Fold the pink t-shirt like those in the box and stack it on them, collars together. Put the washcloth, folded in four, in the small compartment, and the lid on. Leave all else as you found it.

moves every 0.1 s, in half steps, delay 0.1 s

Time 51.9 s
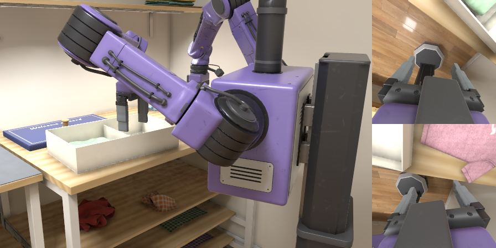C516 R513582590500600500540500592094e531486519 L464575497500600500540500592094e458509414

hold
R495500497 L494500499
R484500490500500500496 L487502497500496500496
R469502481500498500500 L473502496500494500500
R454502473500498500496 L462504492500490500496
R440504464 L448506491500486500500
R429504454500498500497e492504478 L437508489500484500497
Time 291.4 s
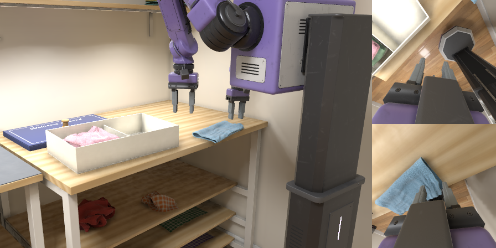C516 R557606641495600495588507546039e586478612 L498576546501600501599499489045e481451505

R491504508498462510500 L432478416497458503500e497480402
R492510506496462508500 L442484432498466501500e498488419
R495514507495464507500 L463490458498478501500
R498510507497474505500
R500508503497488503497
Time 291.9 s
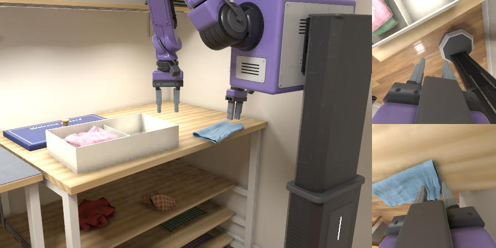C516 R555607642490599491573513567039e593481617 L486572532501600501599499513045e480447486

R500502503500496500497
R500500500500500500500
hold
hold
hold
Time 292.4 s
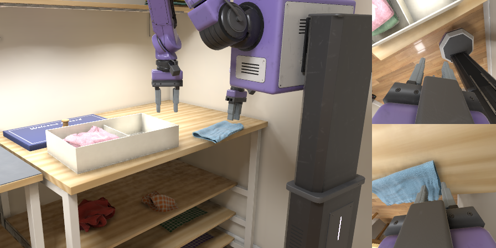C516 R555608643490599489569515571036e594483618 L486572531500600500599500515045e480447486

hold
R502504499500498500500
R502506499500496500500
R502510499500494500500
R501512502500492500500
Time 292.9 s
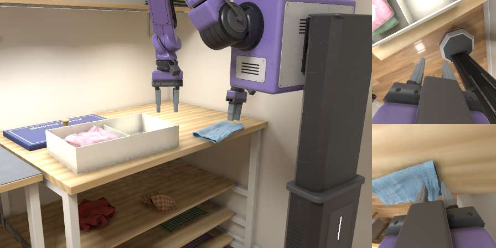C516 R555608643490599489568515572036e594483618 L486572532500600500599500515045e480447486

R503518503498488501500
R503520503498486501500
R503522500498486501500
R502522499500490500500 L500500500
R502520499500494500500
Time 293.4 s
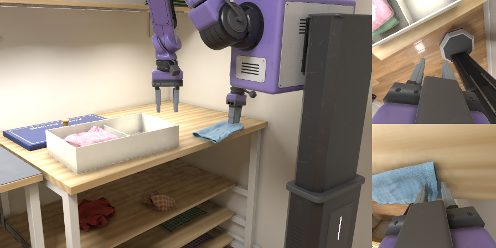C516 R555612643490599487561516577036e594487620 L486572532500600500599500515045e480447486

R502518499
R500514500
R500510500
R500506500
hold
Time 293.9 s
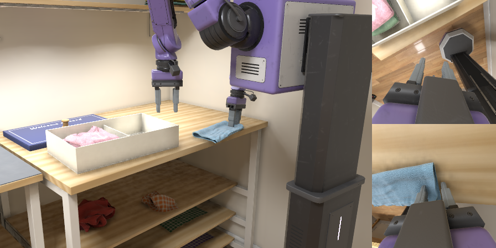C516 R556616643491599487560516578036e594490620 L486572531500600500599500515045e480447486

hold
hold
R499504498498500501497
R497504497497500503494
hold
R497504497497500503495
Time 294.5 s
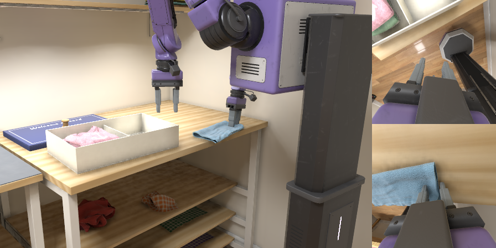C516 R555616643490599487560517578031e594491621 L486572531500600500599500515045e480447486

R496504495495500504500
R496502495495500504497
R496504495494500505500
R496504495494500505495
R496504495494500505500
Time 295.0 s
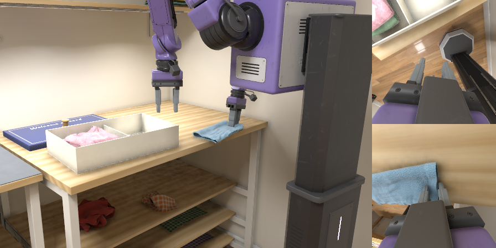C516 R555616642487598483559521578021e596491622 L486572531500600500599500515045e480447486

R496504495493500504496
R496504495493500504500
R496502495494500505496
R498504494495500504500
R496502495497500503496
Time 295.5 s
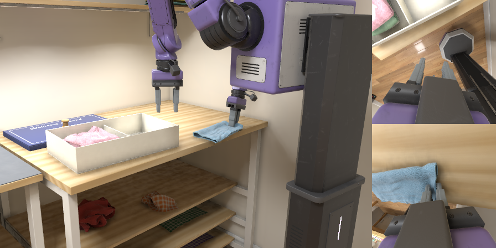C516 R554616642485597479558526577015e599493623 L486572531500600500599500515045e480447486

R498502494
hold
hold
R499502498
R499502498500500500494
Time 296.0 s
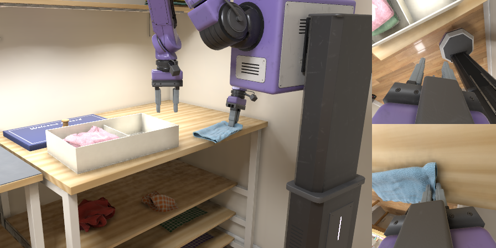C516 R554616641484596478558528577012e600493623 L486572531500600500599500515045e480447486

R499502498500500500494
hold
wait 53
R499498498502500499500
R497490497505500496500
R495480494508500494500
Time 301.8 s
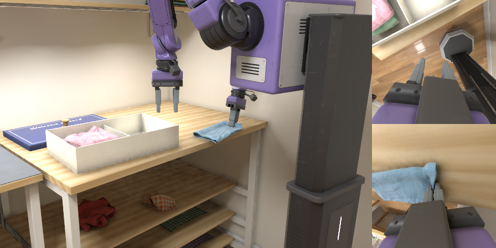C516 R554615641483596478558528577007e600493623 L486572531500600500599500515045e480447486

R492472491509500492500
R489462486511500491500
R488458482512500490500
R484454477512500490500
R483456475512500490500
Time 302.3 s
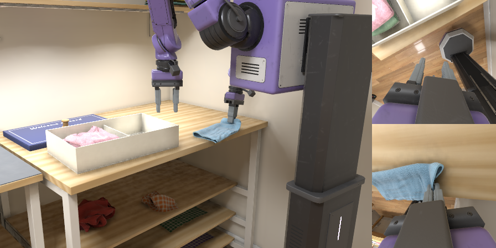C516 R552610639488598484559520578006e594485619 L486572532500600500599500515045e480447486

R478458474511500491500
R477462472511500491500
R475466469511500491500
R474472465512500490500
R472476463512500490500
